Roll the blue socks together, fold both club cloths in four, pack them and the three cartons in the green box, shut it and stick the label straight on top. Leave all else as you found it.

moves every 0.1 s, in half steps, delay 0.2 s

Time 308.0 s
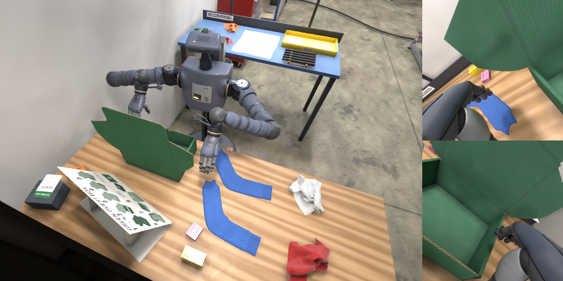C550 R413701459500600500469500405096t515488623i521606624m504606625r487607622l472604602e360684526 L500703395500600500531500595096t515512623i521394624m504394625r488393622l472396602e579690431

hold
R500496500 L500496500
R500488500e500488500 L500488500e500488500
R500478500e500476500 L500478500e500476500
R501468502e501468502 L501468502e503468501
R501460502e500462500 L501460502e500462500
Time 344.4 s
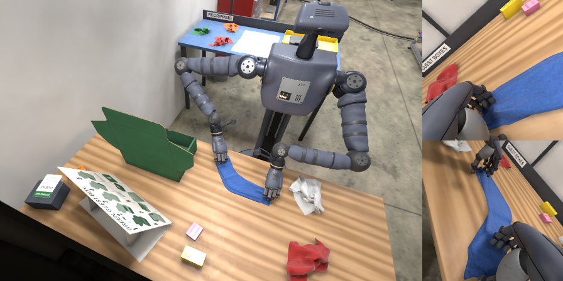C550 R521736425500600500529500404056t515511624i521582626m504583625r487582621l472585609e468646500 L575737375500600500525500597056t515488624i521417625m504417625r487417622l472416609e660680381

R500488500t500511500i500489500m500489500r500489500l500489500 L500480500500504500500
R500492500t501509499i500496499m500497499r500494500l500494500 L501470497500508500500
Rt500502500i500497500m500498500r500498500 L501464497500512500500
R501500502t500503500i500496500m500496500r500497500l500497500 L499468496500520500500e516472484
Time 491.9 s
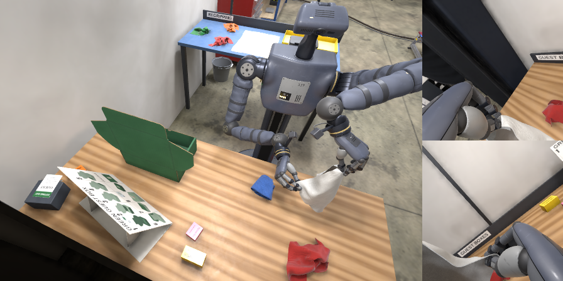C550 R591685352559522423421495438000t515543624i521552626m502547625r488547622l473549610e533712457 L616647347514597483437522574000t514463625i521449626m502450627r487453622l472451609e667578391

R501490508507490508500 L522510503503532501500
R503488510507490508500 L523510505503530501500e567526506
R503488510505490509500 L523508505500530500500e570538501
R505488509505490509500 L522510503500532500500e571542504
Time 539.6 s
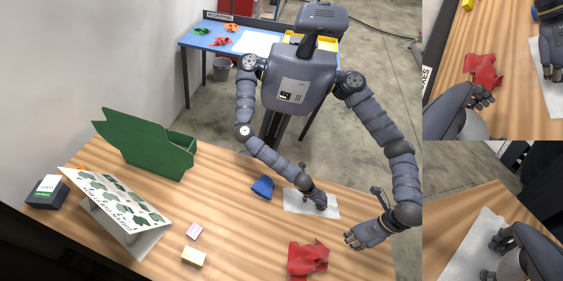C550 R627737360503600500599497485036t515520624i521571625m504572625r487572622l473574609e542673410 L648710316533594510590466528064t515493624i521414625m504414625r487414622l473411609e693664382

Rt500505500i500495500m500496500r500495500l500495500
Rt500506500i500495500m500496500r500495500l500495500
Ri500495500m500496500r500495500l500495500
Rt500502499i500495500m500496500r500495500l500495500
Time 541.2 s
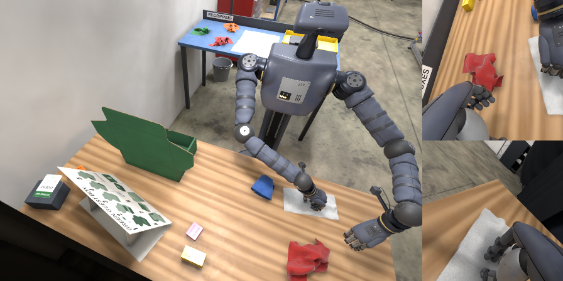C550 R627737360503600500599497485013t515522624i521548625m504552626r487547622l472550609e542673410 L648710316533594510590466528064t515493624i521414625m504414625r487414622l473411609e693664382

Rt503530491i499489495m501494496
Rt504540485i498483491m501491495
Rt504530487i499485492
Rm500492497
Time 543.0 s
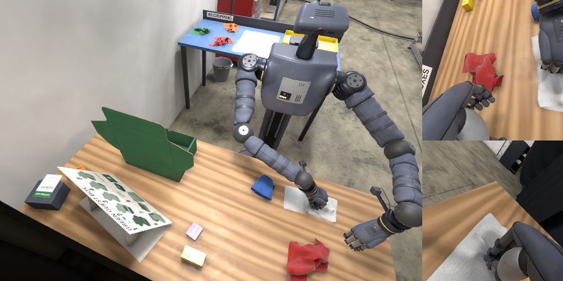C550 R626733360503600500599497485000t513542621i521546624m503544624r487547622l472549609e540671409 L648710315533594511590466528064t515493624i521414625m504414625r487414622l473411609e693664382

R500472500
R500478500i498485492m501497496r500504500l500504500
R500484500t505523489i498487493m501498497
R500492500t503514493i499491495m500500498l500503500
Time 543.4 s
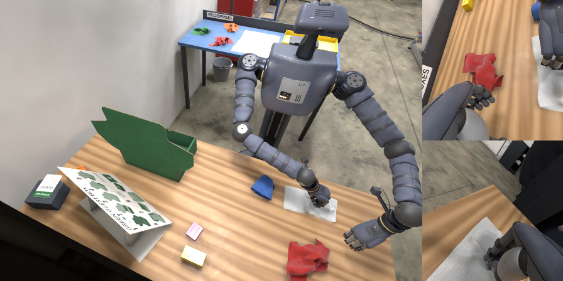C550 R626727360503600500599497485000t514542621i521547624m504544624r487547622l472550609e538668408 L648710315532594511590466528064t515493624i521414625m504414625r487414622l473411609e693664382

Rt502505498i500495498m500501500
Rt501496501i499500500m500503501
Rt500492502i499502501m500503502
Rm500503501r500501500l500501500
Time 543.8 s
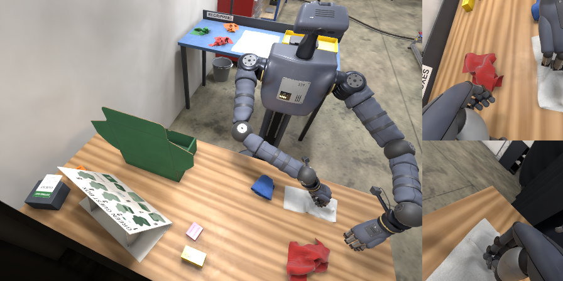C550 R626726360503600500599497485000t514542621i523549625m504547624r487551622l472553609e538668408 L648710315532594511590466528064t515493624i521414625m504414625r487414622l473411609e693664382

R501502502t500486503i502512503m499513503r499511502l498510502
R501504502500502500500t500472503i501527504m500527503r499527503l497527502
R501504502t500464501i500543501m500544500r499538501l500541497
R500504500500502500500t500470499i500533499m501534498r501536498
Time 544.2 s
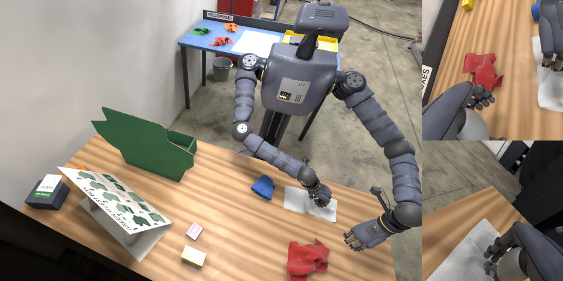C550 R627727360503600500599497484019t514526625i523560628m503561627r486561624l470563611e538668408 L648710315533594511590466528064t515493624i521414625m504414625r487414622l473411609e693664382

R500506500501504502500i498520497l503517496e499494498
R501506502i499514497m501508499l502507497
R501504502498504501500t501498500i499512496
R501504502i500511497m500502500
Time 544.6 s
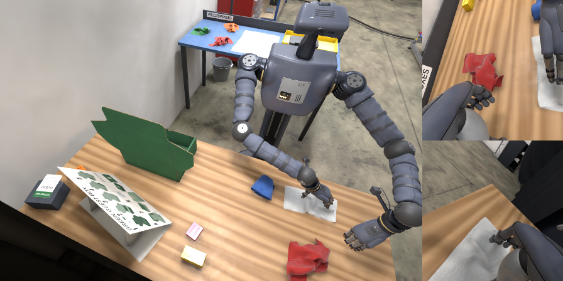C550 R627728360502600500598498482080t514497624i521590628m504595626r487597622l472595607e538668408 L648710315533594511590466528064t515493624i521414625m504414625r487414622l473411609e693664382

R498504501500502500500
R500506500501504502500
R500506500
R501504502500502500500
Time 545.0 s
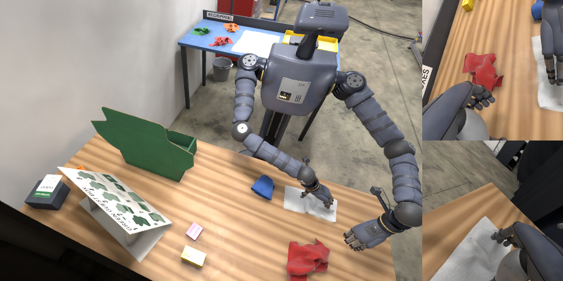C550 R626729361502600500598498480085t515496624i521596627m504597626r487597622l473598606e538668408 L648710315533594510590466528064t515493624i521414625m504414625r487414622l473411609e693664382

R501504502500504500500i500504498
R500504500i500504498
R500506500500502500500i500504498
R501506502501504502500i500504498
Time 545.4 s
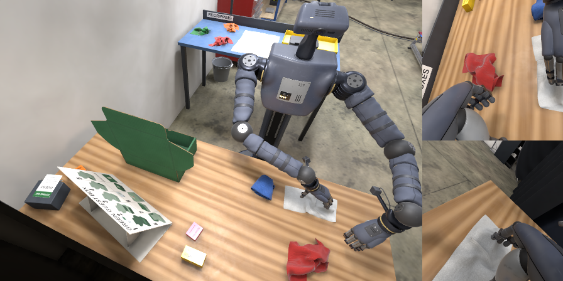C550 R627730361501600500597499477085t515496624i521596627m504597626r487597622l473598606e538668408 L648710315533594511590466528064t515493624i521414625m504414625r487414622l473411609e693664382

R501504502i500504498
R501504502500502500500
R498506501500504500500
R498506501i500505498
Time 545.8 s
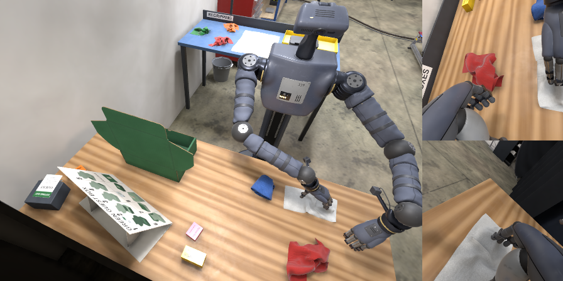C550 R627731361501600500597499475085t515496624i521596627m504597626r487597622l473598606e538668408 L648710315532594511590466528064t515493624i521414625m504414625r487414622l473411609e693664382

R500504500500502500500
R501504502501504502500
R501504502
R500504500500502500500
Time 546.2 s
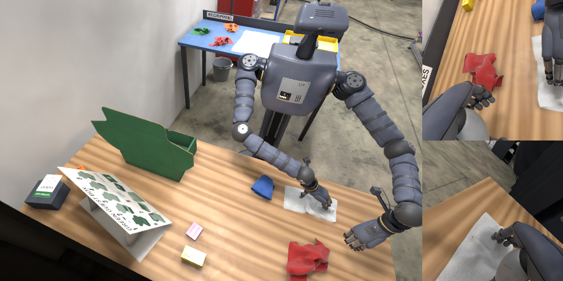C550 R627732361500600500596500473085t515496624i521596627m504597626r487597622l473598606e538669408 L648710315533594511590466528064t515493624i521414625m504414625r487414622l473411609e693664382

R500506500500504500500
hold
R501502502
hold
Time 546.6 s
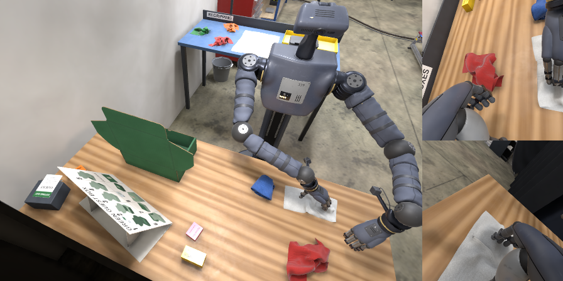C550 R627733361500600500596501471085t515496624i521596627m504597626r487597622l473598606e538669409 L648710315533594511590466528064t515493624i521414625m504414625r487414622l473411609e693664382

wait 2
R500502500
R500506500
R500510500
R500514500
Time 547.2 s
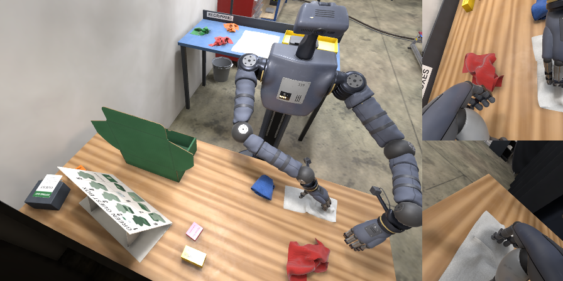C550 R627734361500600500596501471085t515496624i521596627m504597626r487597622l473598606e539670409 L648710315533594511590466528064t515493624i521414625m504414625r487414622l473411609e693664382

R500514500e505518509
R499514503e504524511
R498510501
R498508501
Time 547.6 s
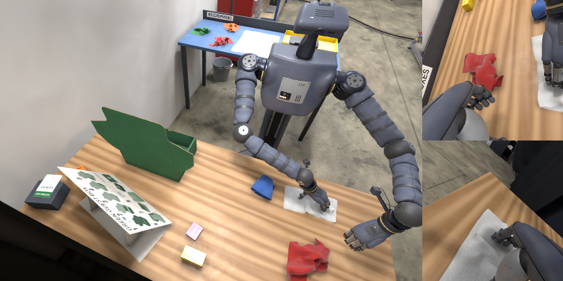C550 R627737361499600500596501471085t515496624i521596627m504597626r487597622l473598606e540672410 L648710315532594511590466528064t515493624i521414625m504414625r487414622l473411609e693664382

R500508500i501503498
hold
hold
hold
Rt500509500i500497498m500492500r500492500l500493503
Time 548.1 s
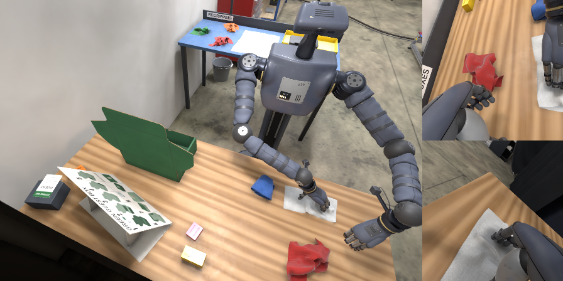C550 R627737361501600500596499471085t515496624i521596627m504596625r487597622l473598606e540674411 L648710316533594510590466528064t515493624i521414625m504414625r487414622l473411609e693664382

Rt500513500i500501499m500488500r500489500l500490504
Rt500513500i500508498m500488500r500489500l500490503
Rt500513500m500488500r500489500l500488501
Rt500512500m500488500r500489500l500489500
Rt500511500m500488500r500490500l500491500
